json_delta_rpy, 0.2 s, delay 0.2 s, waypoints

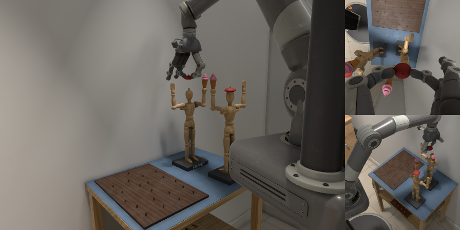R 677 13 423, 4 2 -100, 93 36 4, 35, tips 0 -30 158, 30 100 174, 0 28 159, -30 110 169. Camera -278 472 454, 91 -36 -19, -37 -93 -3

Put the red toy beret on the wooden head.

{"arm": {"position": {"x": 22.0, "y": -13.7, "z": -28.6}, "rotation": {"roll": -0.1, "pitch": -0.2, "yaw": 0.0}, "grip": 0.14, "thumb": {"thumb_x": 0.0, "thumb_y": 2.2, "thumb_z": -1.0}, "index": {"index_x": 0.0, "index_y": 0.7, "index_z": -0.1}, "middle": {"middle_x": 0.0, "middle_y": -4.0, "middle_z": -1.3}, "ring": {"ring_x": 0.0, "ring_y": 1.0, "ring_z": -0.9}}}
